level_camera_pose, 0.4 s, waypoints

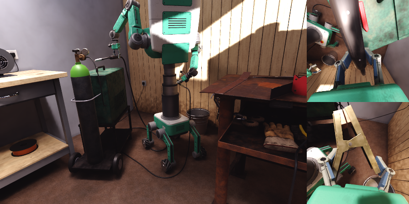R 241 419 1945, -72 60 34, 50 12 86, 96. L -374 95 1883, 0 100 0, -92 0 38, 32. Base. Camera 1068, -2 30 95, 100 6 0
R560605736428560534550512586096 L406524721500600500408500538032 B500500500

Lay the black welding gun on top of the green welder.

R560605736428560533550512586086 L397528720499600500400499495022
